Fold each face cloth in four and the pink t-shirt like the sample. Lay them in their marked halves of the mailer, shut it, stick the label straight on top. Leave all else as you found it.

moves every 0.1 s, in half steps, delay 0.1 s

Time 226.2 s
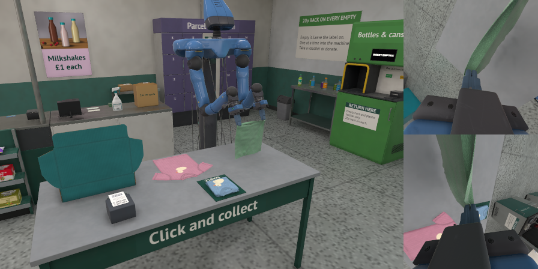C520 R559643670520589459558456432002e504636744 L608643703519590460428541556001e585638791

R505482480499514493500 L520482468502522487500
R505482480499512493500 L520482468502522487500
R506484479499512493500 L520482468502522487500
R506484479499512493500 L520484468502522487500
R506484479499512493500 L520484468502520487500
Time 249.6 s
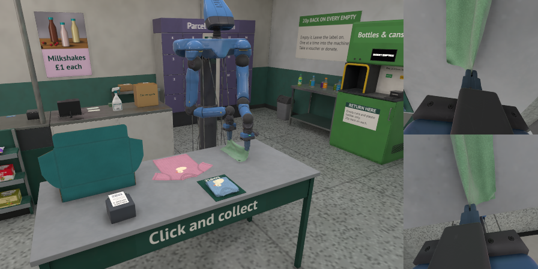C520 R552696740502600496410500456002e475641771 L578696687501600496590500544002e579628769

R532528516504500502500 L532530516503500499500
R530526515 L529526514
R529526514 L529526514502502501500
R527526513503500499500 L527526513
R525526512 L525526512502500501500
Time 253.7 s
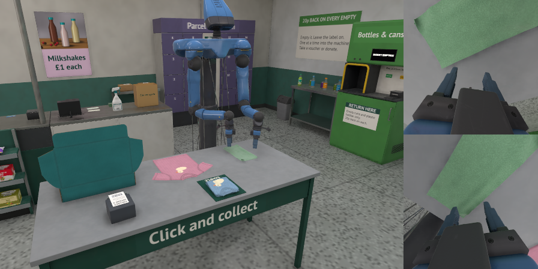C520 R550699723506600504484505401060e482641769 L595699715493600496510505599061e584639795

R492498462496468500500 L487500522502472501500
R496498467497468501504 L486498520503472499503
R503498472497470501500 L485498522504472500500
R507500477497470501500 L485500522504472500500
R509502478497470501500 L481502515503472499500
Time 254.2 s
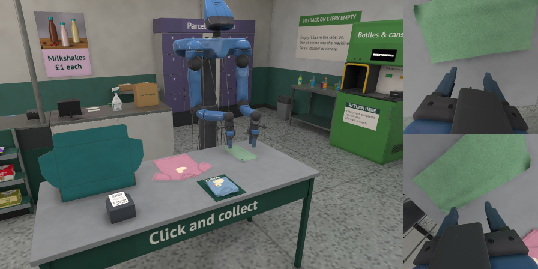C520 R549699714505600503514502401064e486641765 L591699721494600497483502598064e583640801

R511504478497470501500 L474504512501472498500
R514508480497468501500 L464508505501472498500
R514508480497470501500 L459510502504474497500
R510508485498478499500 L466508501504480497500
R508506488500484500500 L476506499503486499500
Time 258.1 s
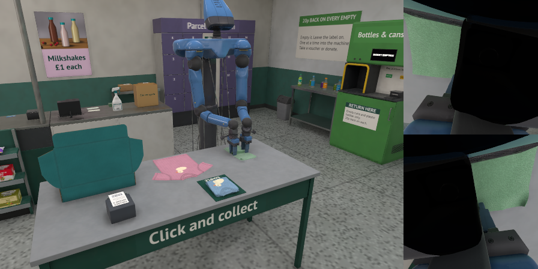C520 R555712709503600501544500410032e494640759 L579712721497600499456500590032e580640800

hold
hold
R500502500500498500492 L500500500500500500492
hold
hold
hold
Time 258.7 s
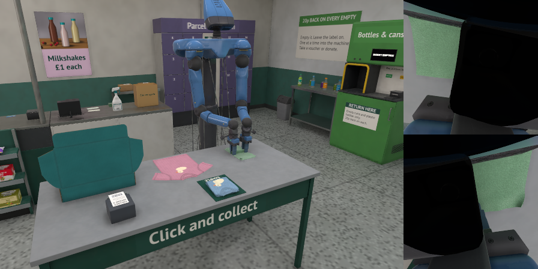C520 R555712709503600501544500410023e494640759 L579712721497600499456500590022e580640800

R497504501500502500492 L500502500500500500492
hold
hold
R500504500
R500504500502500501493 L501502498500500500493
hold
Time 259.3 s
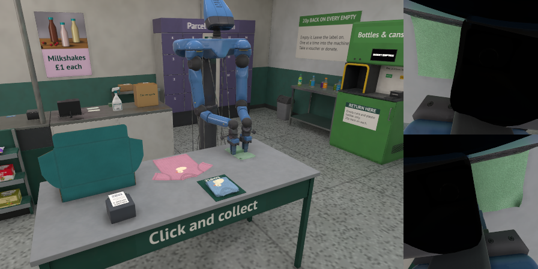C520 R555712709503600501544500410015e494640759 L579712721497600498456500590015e580640800

hold
hold
R498504499500500500495 L500502500500500500495
hold
hold
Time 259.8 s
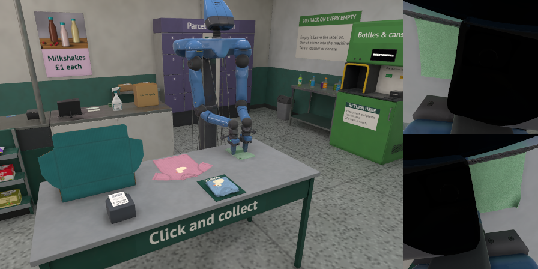C520 R555712709503600501544500410005e494640759 L579712721497600498456500590003e580640800

hold
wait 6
R497490501 L502488501
R497476501 L502474501
R500460500 L500458500
R499446502497500501500 L499446502
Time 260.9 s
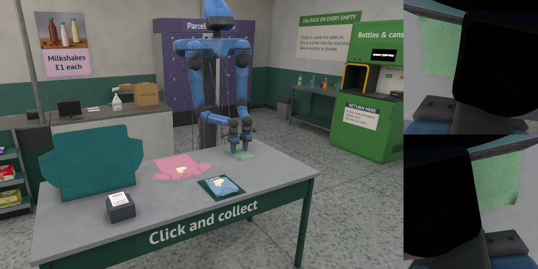C520 R555708709503600502544500410005e493640760 L579708721497600498456500590003e580640801

R499440502 L501442503499500497500
R501438503498500499500 L501438503
R501434503495500497500 L501434503496500498500
R501430503493500496500 L501430503493500496500
R500426504489500495500 L502426505487500494500
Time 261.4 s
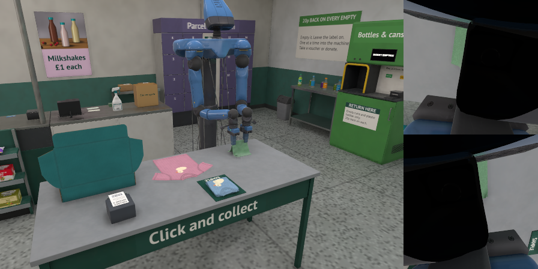C520 R555689710505600497544495410005e491641761 L579689721500600495456505590003e580640804

R501422507486500493500 L501422507486500493500
R500426509486500493500 L500426509486500493500
R501430507486500493500 L500432509486500493500
R501438507486500493500 L502438505486500493500
R500444504487500494500 L500442504487500494500
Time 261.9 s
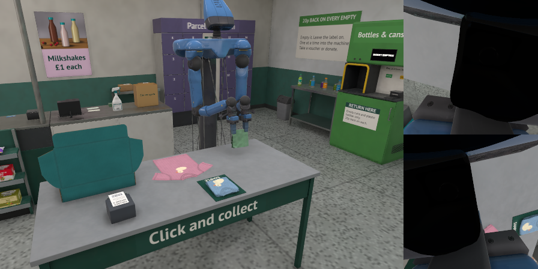C520 R556670711511598484543481412005e489641764 L579670723506598482457519588003e580641808

R500448504489500495500 L501448507487498494500
R502452505489500495500 L502452505489498495500
R499464506490500497500 L500464504492500494500
R500476504492500498500 L500476504493500496500
R499488502 L501488503496500498500
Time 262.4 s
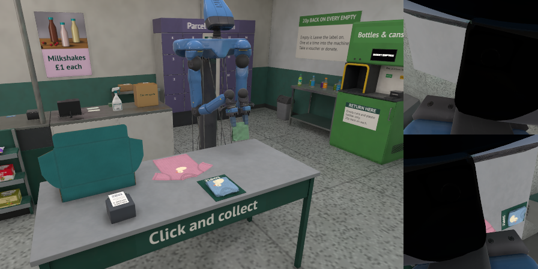C520 R556657713516595474542470414005e488641765 L580657725511595472457530585003e580641811

R500496500
hold
hold
hold
hold
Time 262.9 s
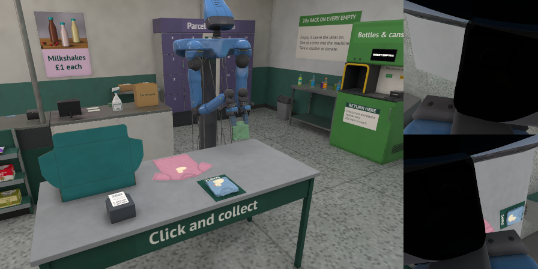C520 R556657713516595474542470414005e488641765 L580657725511595471457530585003e580641811

hold
hold
hold
hold
B500499500
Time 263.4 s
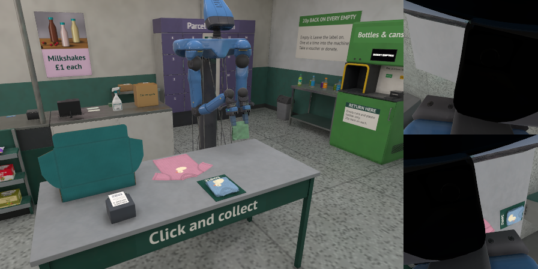C520 R556657713516595474542469414005e488641765 L580657725511595471457530585003e580641811

B500496500
B500492500
B500488500
B500484500
B500481500
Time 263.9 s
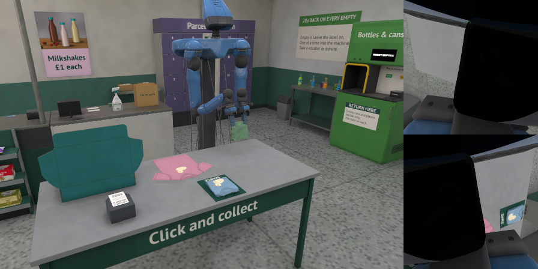C520 R553657712515595474542469414005e485641764 L576657723511595471457531585003e577641809

B500478500
B500475500
B500471501
B499468501
B499465500
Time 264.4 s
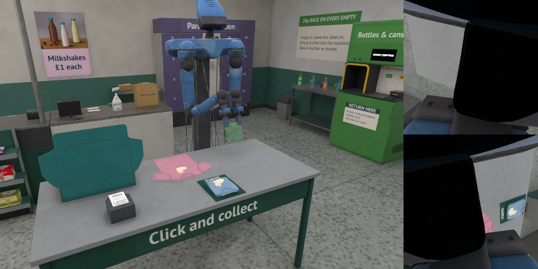C520 R539657705515595474542470415005e470641756 L562657716511595471457530585003e562641802

B500462500
B500459500
B500457501
B499454501
B500452501
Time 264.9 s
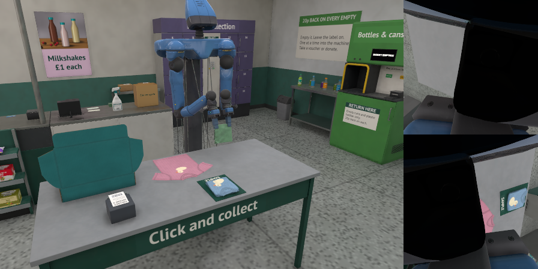C520 R518657694516595474542470415005e449641746 L542657706511595471457530585003e541641792

B500450500
B500448500
B499445500
B499443501
B499442501
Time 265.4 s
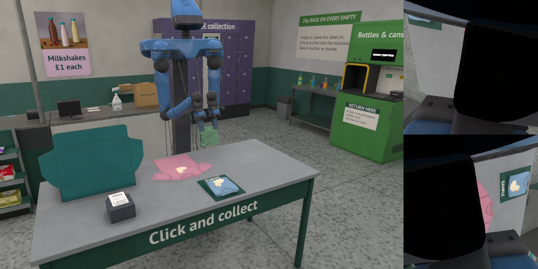C520 R491657681516595474542470415005e423641733 L515657693511595471457530585003e515641779

B500442501
B500441500
B500440500
B499439501
B499438501
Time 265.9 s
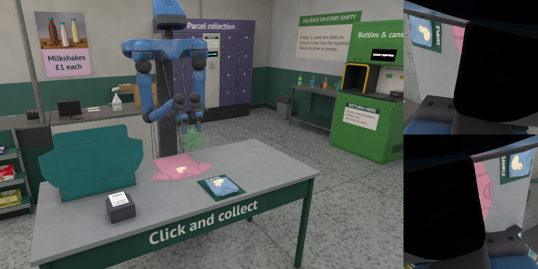C520 R462657667516595474542470415005e393641718 L485657679511595472457530585003e485641764

B499438500
B500438500
B500439501
B500439501
B499440501
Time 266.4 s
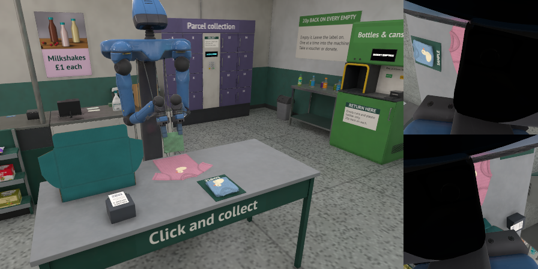C520 R431657651516595474543469415005e362641703 L455657663511595472457531585003e454641749

B499441500
B499442500
B500443501
B500444501
B500446500
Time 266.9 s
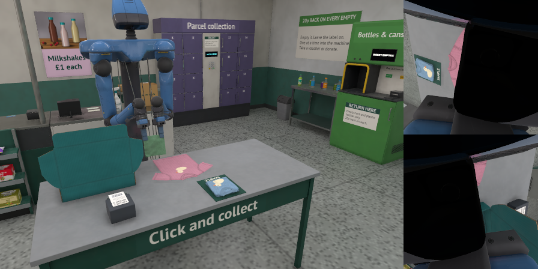C520 R402657637516595474543469415005e334641688 L426657649512595472456531585003e425641735

B499448500
B499451501
B500453501
L501498503 B500455500
B500457500
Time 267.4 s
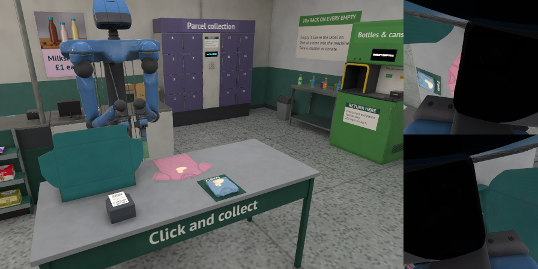C520 R378657625516595474543469415005e309641676 L401657637512595472456531585003e401641722

B499460501
B500463501
B500467500
B500470500
B499473500
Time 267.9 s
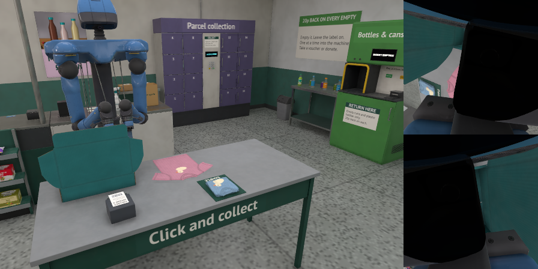C520 R361657616516595474543469415005e294641668 L385657628512595472456531585003e386641715

B500476500
B500479500
B500482500
B500486500
B500490500
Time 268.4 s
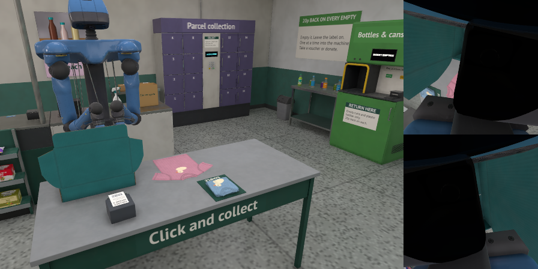C520 R351657611516595474543469415005e283641662 L374657623512595472456530585003e374641709

B500494500
hold
hold
hold
hold
